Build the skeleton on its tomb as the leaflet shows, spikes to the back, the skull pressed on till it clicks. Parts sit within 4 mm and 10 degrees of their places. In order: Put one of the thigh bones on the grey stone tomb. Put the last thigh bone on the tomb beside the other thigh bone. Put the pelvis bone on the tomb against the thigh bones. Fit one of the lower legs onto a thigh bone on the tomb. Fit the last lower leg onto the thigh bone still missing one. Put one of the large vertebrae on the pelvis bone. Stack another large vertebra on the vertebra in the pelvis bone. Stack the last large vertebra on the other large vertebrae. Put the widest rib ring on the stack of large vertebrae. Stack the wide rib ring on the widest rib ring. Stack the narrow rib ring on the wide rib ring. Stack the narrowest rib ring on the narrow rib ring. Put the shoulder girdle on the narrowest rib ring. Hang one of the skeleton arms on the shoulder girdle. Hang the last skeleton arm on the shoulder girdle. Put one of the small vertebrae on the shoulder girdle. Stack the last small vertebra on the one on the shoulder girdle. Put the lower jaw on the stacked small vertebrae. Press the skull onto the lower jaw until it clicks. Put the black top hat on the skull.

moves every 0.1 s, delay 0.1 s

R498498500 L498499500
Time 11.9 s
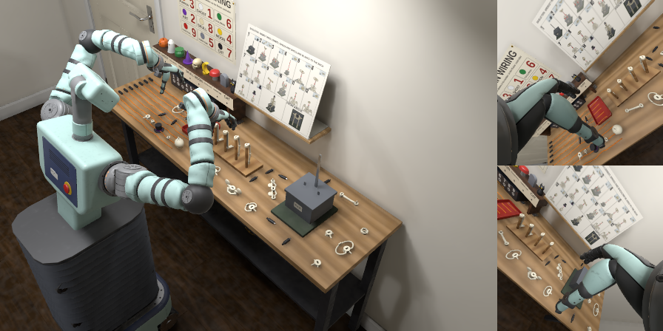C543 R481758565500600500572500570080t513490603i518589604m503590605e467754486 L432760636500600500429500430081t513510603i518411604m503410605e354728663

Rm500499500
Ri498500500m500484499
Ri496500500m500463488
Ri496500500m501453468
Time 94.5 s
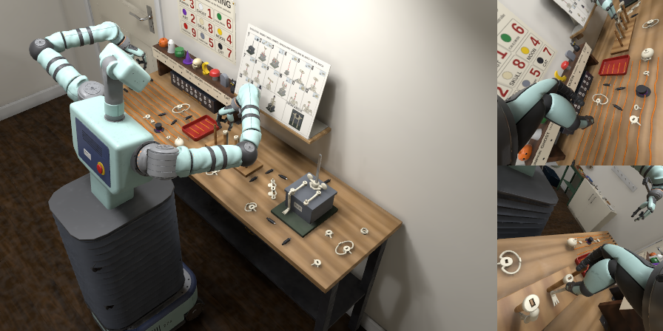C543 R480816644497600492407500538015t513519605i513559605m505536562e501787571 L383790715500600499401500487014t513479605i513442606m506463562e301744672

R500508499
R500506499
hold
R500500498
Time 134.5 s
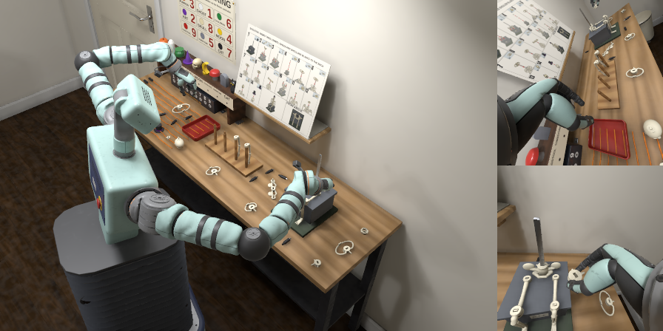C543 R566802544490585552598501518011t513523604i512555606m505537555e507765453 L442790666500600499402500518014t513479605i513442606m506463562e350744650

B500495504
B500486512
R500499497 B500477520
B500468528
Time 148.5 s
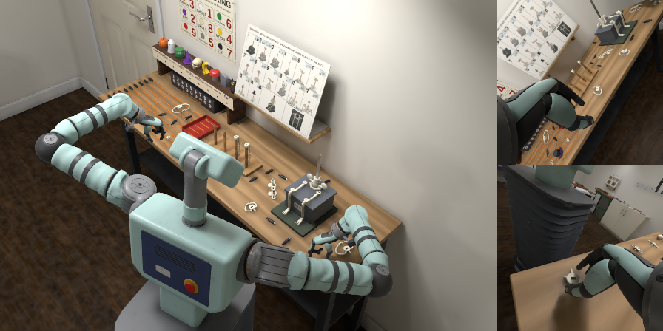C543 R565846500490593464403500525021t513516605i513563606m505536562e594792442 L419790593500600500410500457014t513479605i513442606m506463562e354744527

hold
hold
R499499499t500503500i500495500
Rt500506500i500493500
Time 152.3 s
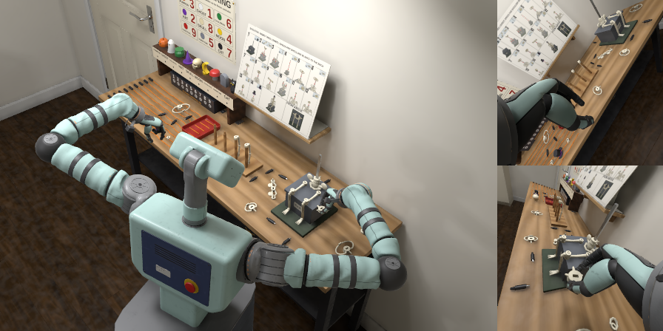C543 R568810531462593501505501600011t513522604i513554605m506538554e597769435 L419790594500600500410500457014t513479605i513442606m506463562e354744527

R501485511500518500500
R500484511500518500500
R500484511500518500500t499507499
R500484511501517500500
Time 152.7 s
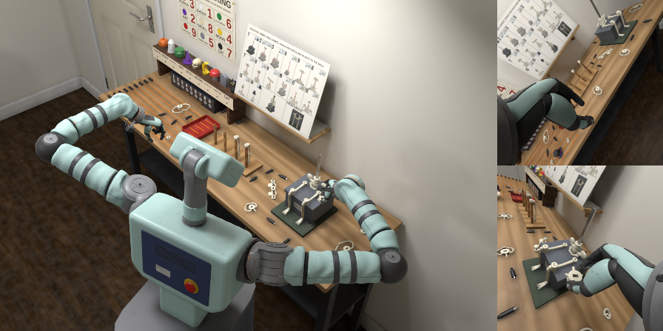C543 R569805536464593510529501596011t514522604i513554605m506538554e597766438 L419790594500600500410500457014t513479605i513442606m506463562e354744527

R501485511500517500500
R501484511500518500500
R500484512500518500500
R500484512500518500500
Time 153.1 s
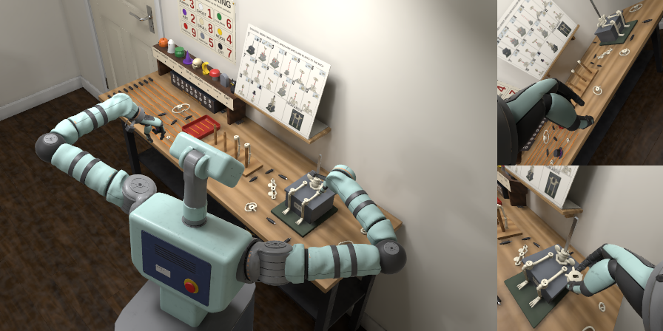C543 R569798542467593519553501584011t512522604i513553605m506538554e597764444 L419790594500600500410500457014t513479605i513442606m506463562e354744527

R500484513501518499500
R500484513500518499500
R501483514500518500500
R500483515500518500500
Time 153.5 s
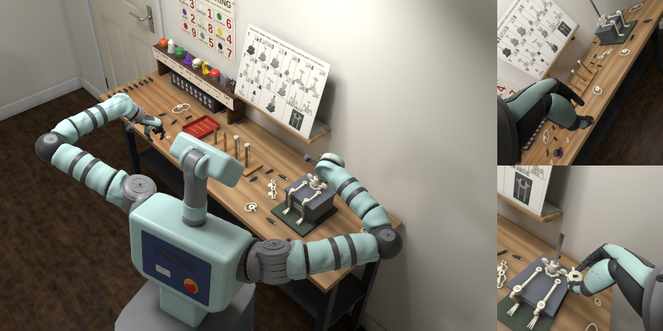C543 R570791549474593527575501567011t512522604i513553605m506538554e596761454 L419790594500600500410500457014t513479605i513442606m506463562e354744527

R500484515500518500500
R501484516501518500500
R501484517501517499500
R500485517500516499500t501508498
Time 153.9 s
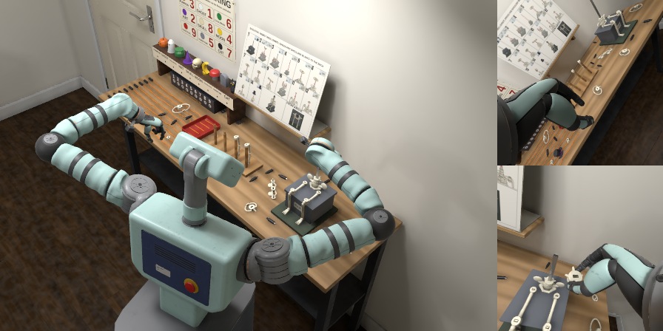C543 R570785556482592534590501543011t512522604i513553605m506538554e592756466 L419790594500600500410500457014t513479605i513442606m506463562e354744527

R500487516500515499500
R501491513500511499500
R501495509501507500500
R500498503501504500500
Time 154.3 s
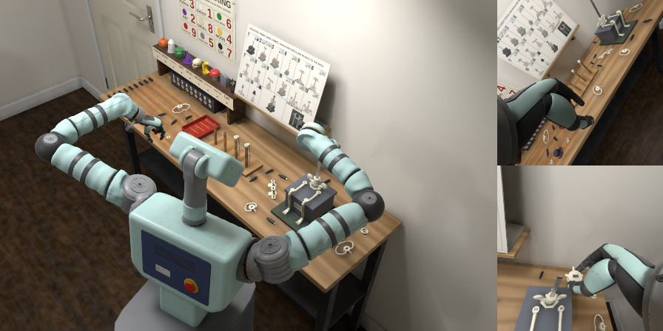C543 R571780564491593536597501523011t512522604i513554605m506538554e587751477 L419790594500600500410500457014t513479605i513442606m506463562e354744527

R500498499
hold
hold
hold
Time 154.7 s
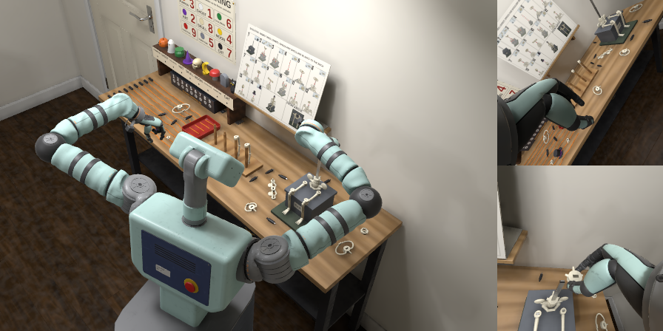C543 R571779565492592537598501520011t512522604i513554605m506538554e586750479 L419790594500600500410500457014t513479605i513442606m506463562e354744527

hold
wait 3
R497499503
R494500507
R494502507
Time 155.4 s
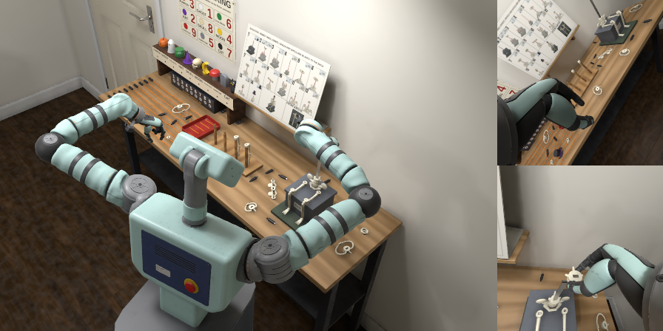C543 R570779567492592537598501520011t512522604i513554605m506538554e585750480 L419790594500600500410500457014t513479605i513442606m506463562e354744527

R496504504
R499504501
R500504499
R500504498
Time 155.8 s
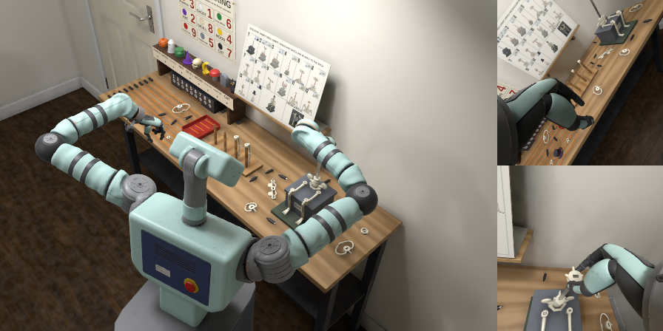C543 R568782569492593537598500520011t512522604i513554605m506538554e584751482 L419790594500600499410500457014t513479605i513442606m506463562e354744527

R500503498
R500503499
R500502499
R501500498
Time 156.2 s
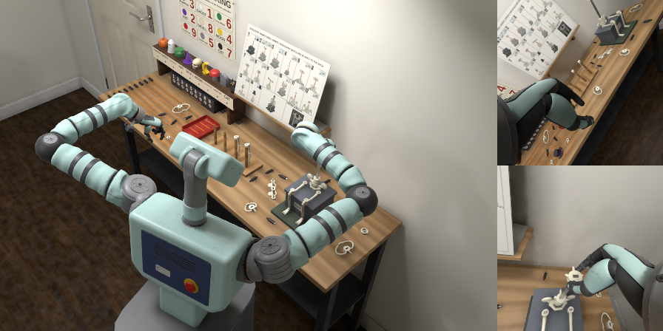C543 R568784569492593537598501520011t512522604i513554605m506538554e584752482 L419790594500600500410500457014t513479605i513442606m506463562e354744527

R501499498
hold
hold
R500507498
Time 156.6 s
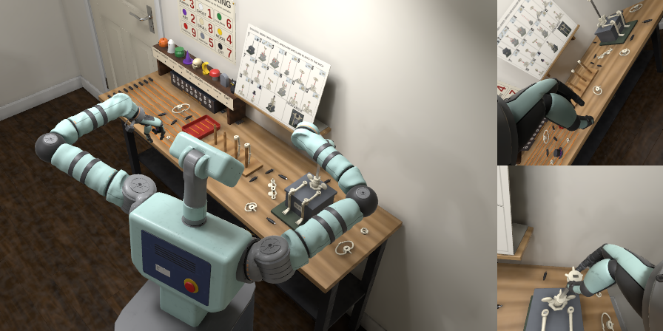C543 R568784569492592537598501520011t513522604i513554605m506538554e584753482 L419790594500600500410500457014t513479605i513442606m506463562e354744527

R500515498
R500520499
R500522499
R501523498
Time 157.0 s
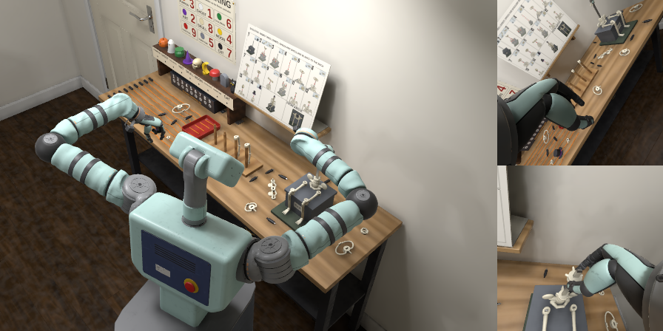C543 R568792569492592537598501520011t513522604i513554605m506538554e585756482 L419790594500600500410500457014t513479605i513442606m506463562e354744527

R500523498
R500523498
R500522498
R500521498
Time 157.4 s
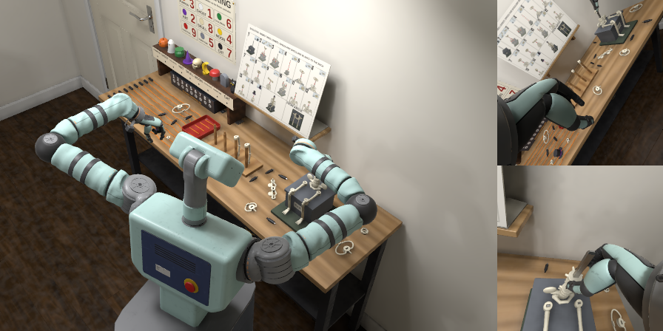C543 R568803569492592537598501520011t513522604i513554605m506538554e585762483 L419790594500600500410500457014t513479605i513442606m506463562e354744527

R500520499
R500514499
R501508498
hold
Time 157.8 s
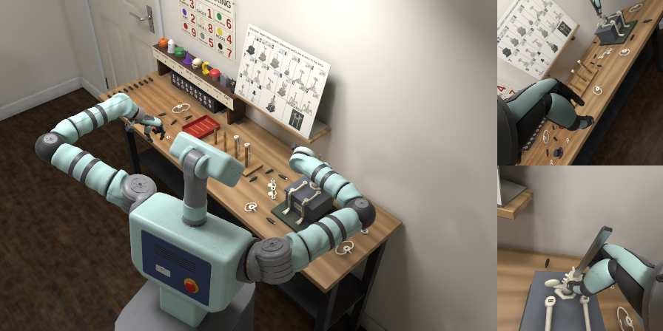C543 R568811569492592537598500520011t513522604i513554605m506538554e585767483 L419790594500600500410500457014t513479605i513442606m506463562e354744527

hold
R500499498
hold
Rt501506499i501494499
R500499499t500502500i500498500
Rt500499500i500501500
